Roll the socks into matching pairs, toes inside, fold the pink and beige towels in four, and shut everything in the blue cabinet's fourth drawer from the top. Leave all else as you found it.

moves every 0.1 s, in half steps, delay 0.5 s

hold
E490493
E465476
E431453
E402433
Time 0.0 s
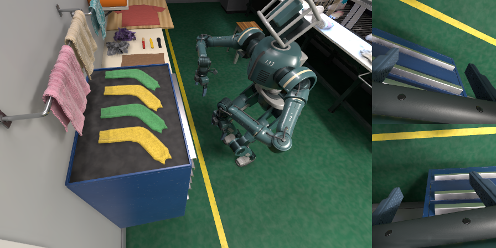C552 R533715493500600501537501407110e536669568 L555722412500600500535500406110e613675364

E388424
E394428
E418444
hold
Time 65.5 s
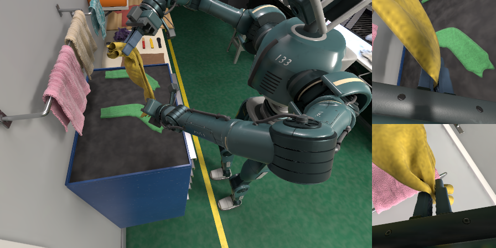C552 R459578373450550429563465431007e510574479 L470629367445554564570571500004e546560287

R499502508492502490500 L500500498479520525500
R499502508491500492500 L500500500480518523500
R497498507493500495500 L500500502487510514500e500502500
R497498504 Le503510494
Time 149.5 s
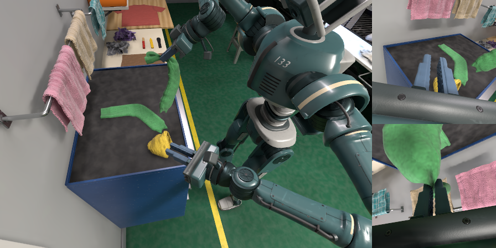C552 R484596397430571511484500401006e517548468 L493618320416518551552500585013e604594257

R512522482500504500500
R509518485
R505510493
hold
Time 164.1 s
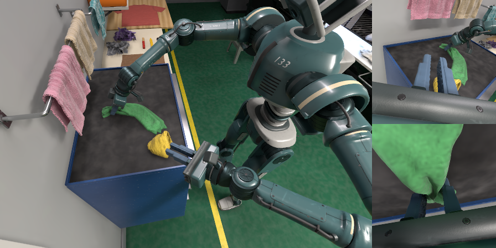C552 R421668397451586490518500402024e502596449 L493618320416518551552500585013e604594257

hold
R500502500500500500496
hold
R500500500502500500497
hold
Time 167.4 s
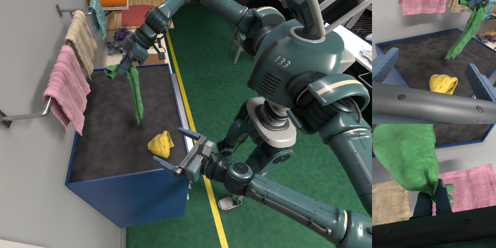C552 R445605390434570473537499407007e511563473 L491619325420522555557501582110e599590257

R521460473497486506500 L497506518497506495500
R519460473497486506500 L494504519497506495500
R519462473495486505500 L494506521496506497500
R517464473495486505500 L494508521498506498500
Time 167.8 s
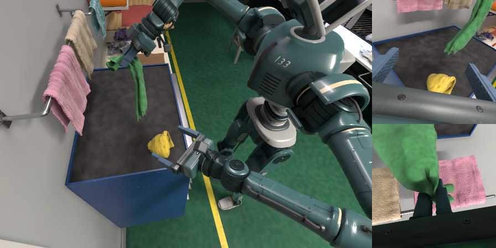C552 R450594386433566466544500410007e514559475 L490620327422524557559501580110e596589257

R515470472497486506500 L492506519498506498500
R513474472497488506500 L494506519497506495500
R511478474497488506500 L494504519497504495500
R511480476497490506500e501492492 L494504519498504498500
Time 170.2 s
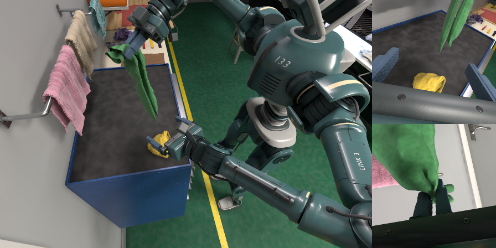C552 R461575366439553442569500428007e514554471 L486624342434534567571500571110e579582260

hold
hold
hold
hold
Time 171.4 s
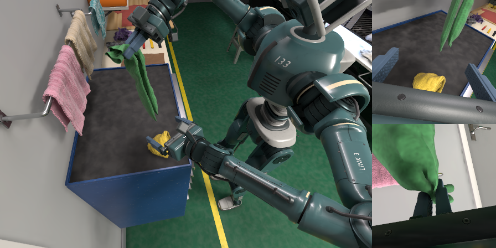C552 R461575366439553442569500428007e514554471 L486624342434534567571500571110e579582260

L499500504500500500494
L494498519498502498500
L487496536495504495494
L484496542493504495500
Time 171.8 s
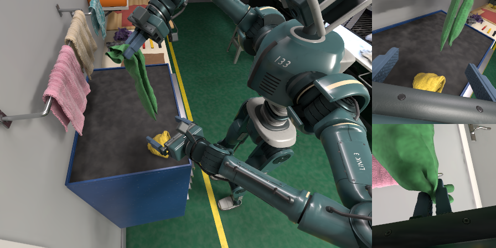C552 R461575366439553442569500428007e514554471 L486624342434534567571500571110e579582260

L484498540493502495494
L487500536493502495500
L486500534493504493494
L484502532493504493500
L484502532495502495494
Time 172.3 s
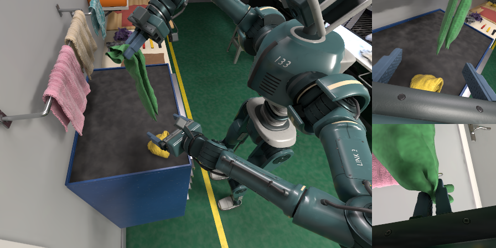C552 R461575366439553442569500428007e514554471 L485624346436537567572500569099e574577263

L486502530494502497500
L485504526495502495500
L485506524497502495500
L483510523496502497500
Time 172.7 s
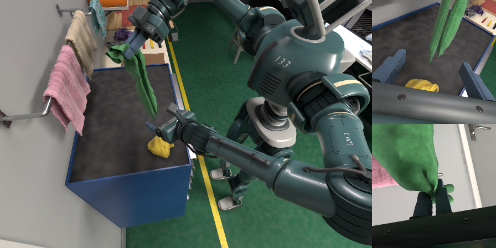C552 R461575366439553442569500428007e514554471 L482624353438542566573501568089e564566270

L483512523496502497500
L482514521496502497500
L482516519495502495500
L485516515
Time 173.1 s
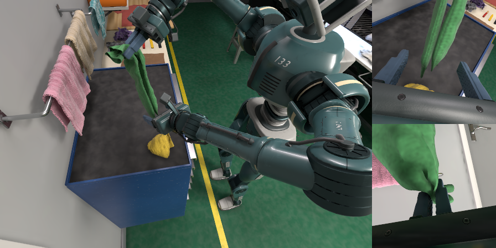C552 R461575366439553442569500428007e514554471 L479624360441548566575500566081e557560277

L490508508
hold
L500500500
L500500500498502500500
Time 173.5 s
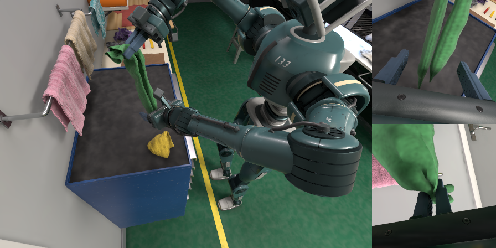C552 R461575366439553442569500428007e514554471 L475627365444551565576500565081e551560283

hold
L500500500500500500500
hold
hold
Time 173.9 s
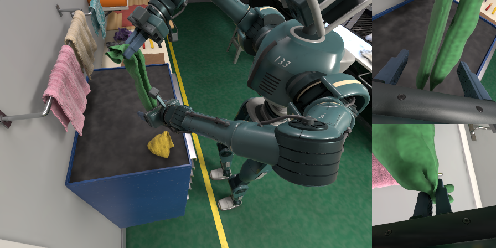C552 R461575366439553442569500428007e514554471 L472629367445553565576500565081e548560286

L500500500500500500494
hold
hold
L500500500500500500494
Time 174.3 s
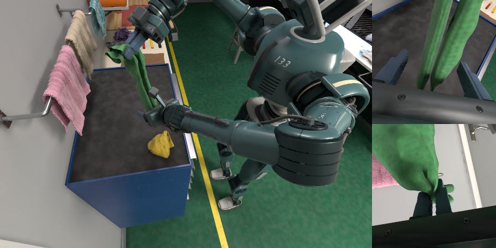C552 R461575366439553442569500428007e514554471 L472629367446554565577500564081e548560286

hold
L500500500500500500494
hold
L500500500500500500494
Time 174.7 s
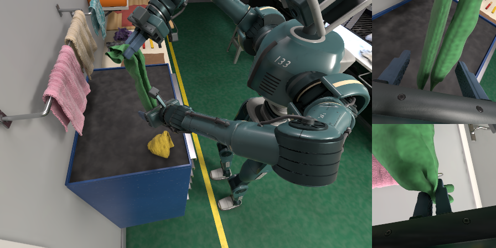C552 R461575366439553442569500428007e514554471 L472629367446554565577500564075e548560286

hold
L500500500500500500494
hold
hold
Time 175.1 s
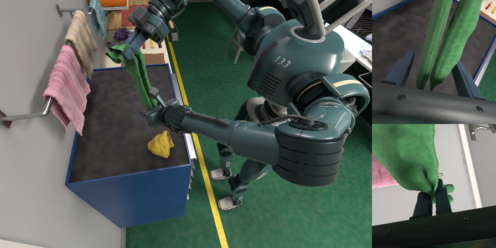C552 R461575366439553442569500428007e514554471 L472629367446554565577500564063e548560286

L500500500500500500494
hold
L500500500500500500494
hold
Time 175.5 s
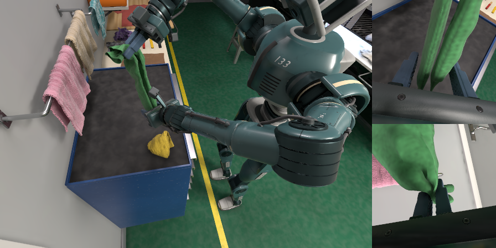C552 R461575366439553442569500428007e514554471 L472629367446554565577500564051e548560286

L500500500500500500494
hold
L500500500500500500494
hold
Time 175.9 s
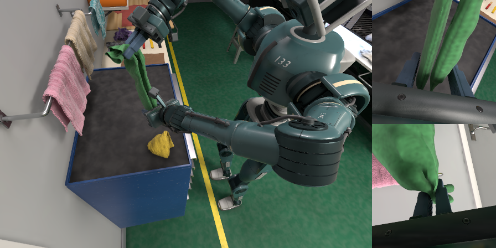C552 R461575366439553442569500428007e514554471 L472629367446554565577500564041e548560286

L500500500500500500494
hold
L500500500500500500494
hold
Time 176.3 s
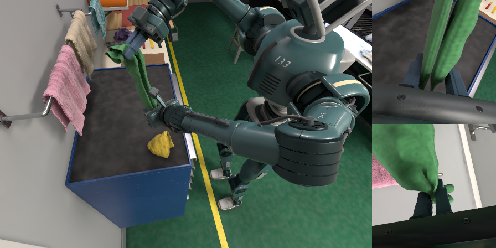C552 R461575366439553442569500428007e514554471 L472629367446554565577500564033e548560286

L500500500500500500495
hold
L500500500500500500497
hold
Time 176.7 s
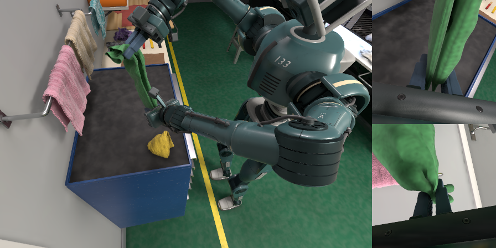C552 R461575366439553442569500428007e514554471 L472629367446554565577500564017e548560286

L500500500500500500497
hold
hold
hold
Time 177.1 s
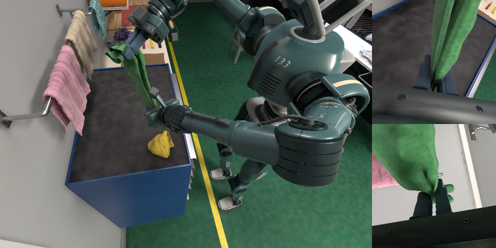C552 R461575366439553442569500428007e514554471 L472629367446554565577500564006e548560286

hold
L500500500500500500504
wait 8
R501498504495500495500 L500500500492508511500
R505498507491500492500 L500500500482516521500
R504498509489502492500 L500500500479520525500
R504498509489502492500 L500500500479522525500
R505498507490500490500 L500500500479520525500
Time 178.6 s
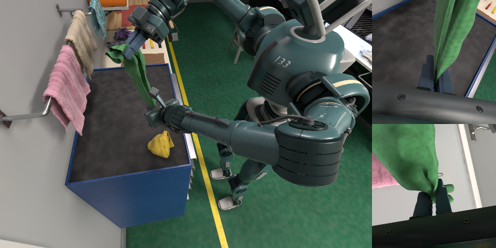C552 R461575366439553442569500428007e514554471 L472629367446554565577500564004e548560286

R505498505490500490500 L500500500479520525500
R505498507489502492500 L500500500479520525500
R505500507489502492500 L500500500479520525500
R505498505490502490500 L500500500479520525500
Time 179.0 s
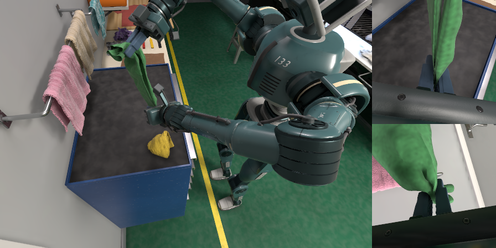C552 R461574368441552439568492427007e515555473 L472629367446554565582519553004e548560286

R505498505490502490500 L500500500479520525500
R505500505489500492500 L500500500479520525500
R503500505489500492500 L500500500479520525500
R503500507490502490500 L500500500479520525500
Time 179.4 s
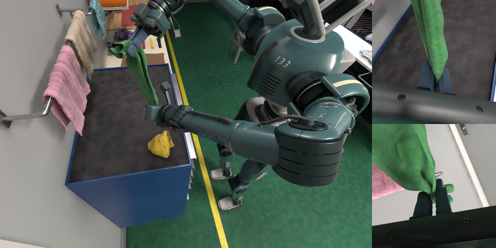C552 R462574369444552436567483428007e515557476 L472629367446554565584539538004e548560286

R505498505490502490500 L500500500479520525500
R506498503489502492500 L500500500479520525500
R504500503489500492500 L500500500479520525500
R503500505490500490500 L500502500479520525500
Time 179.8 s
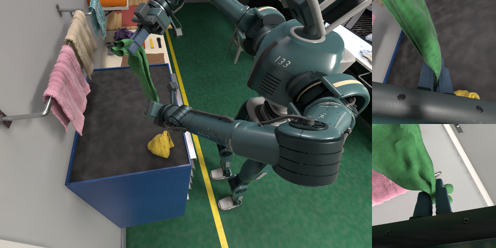C552 R464574370447550432564471429007e515559478 L472629367446553565578561515004e548560286

R503498505490502490500 L498502500479520525500
R504498503489502492500 L500500500479520525500
R504500503489502492500 L500500498479520525500
R502500502492502490500 L500500500477520524500
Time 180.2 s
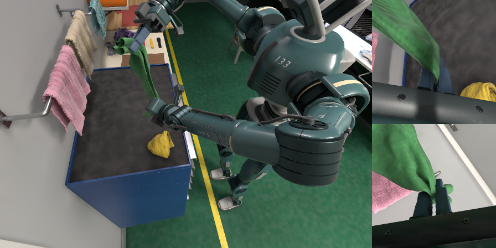C552 R465574371449548429561461431007e515561481 L472629367446553565565576493004e548560286

R502500502491500492500 L500502500478520522500e503520486
L500500500479520525500e504534476
R504500501 L499502496479520525500e504536476
L500500500479520525500e504534480
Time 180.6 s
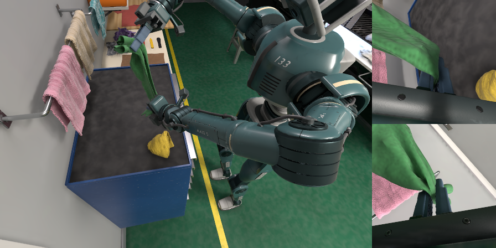C552 R465574372452546425557452433007e516563483 L472629367446553565547583471004e548560286

R504500501 L500500500479520525500e503536482
R502502500 L500502500479520525500e503534484
R502502500 L500502498479520523500e505526487
R504504499 L500500500480520523500e504524489
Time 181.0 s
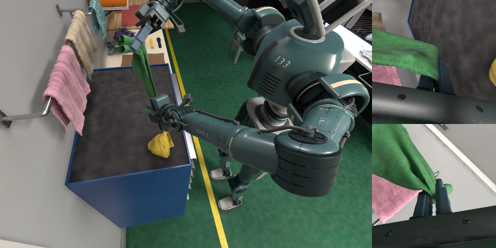C552 R466574372453544423555446436007e516565484 L472629367446553565525584452004e548564283

R506502499 L500500500479520525500
R504502499 L500500500479520527500
R504504499 L502502500479520525500
R504504499 L500502500479520525500
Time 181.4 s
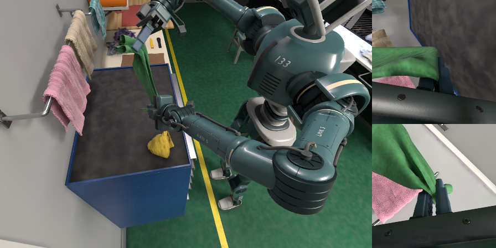C552 R466574372453544424555446436007e516565485 L472629367446554565502578437004e549571279

R504504499 L500500500479520525500
R505504497 L500500500479520525500
R507506497 L500500500479520525500
R507506495 L500500500479520525500e500500500
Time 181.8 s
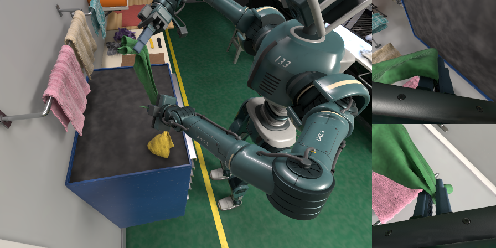C552 R467575372453544424555446436007e516565485 L472629367445553564477565427004e549574278

R505506495 L500502500478520522500e501516494
R505506495 L500502500477520524500
R507506495 L498500500479520525500
R507508497 L500498500479522525500
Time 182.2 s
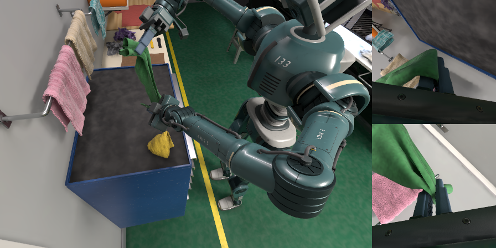C552 R468576371453544424555446436007e516565485 L472629367445553565455547424004e549573278

R507508495 L500500500479522525500
R505508495 L500502500479520525500
R505508493 L500502500479520525500
R507508495 L500500500479520525500e499490504
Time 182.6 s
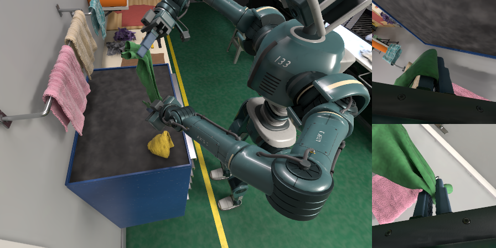C552 R470578370453544424555446436007e516565484 L472629367445554564437524426004e549575278

R507508495e501494496 L500500500479520525500e500500500
R505508493 L500500500479520525500e501512496
R506506491 L500500500481520523500
R505506495 L500500500487512514500
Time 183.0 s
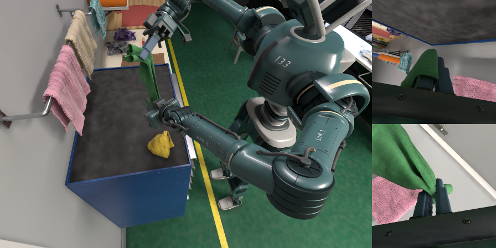C552 R471580369453544423555446436007e515566484 L472629367446554565424500435004e549574278

L500500500495504505500
R500500502 L500500500
hold
hold
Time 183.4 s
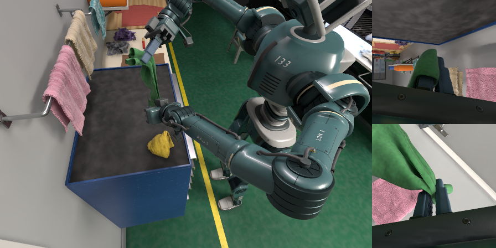C552 R472581368453544423555446436007e515565483 L472629367446554565417476450004e549574278

hold
R502502500 L500500500492508511500
R502504498 L500502500482516521500
R502506498 L500502500479520525500
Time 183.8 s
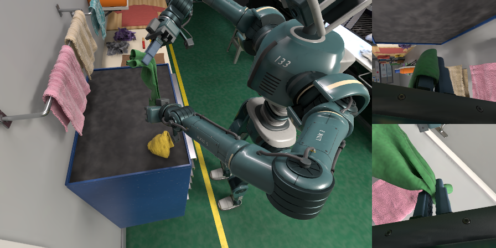C552 R473582368453544423555446436007e515565483 L472629367446554565416471454004e549574278

R503508496 L500500500479522525500
R502506498500500498500 L500500500479520525500
R502506498 L500500500479520525500
R502506498 L500500502479520525500e500504498
R502506498 L498500500479520525500
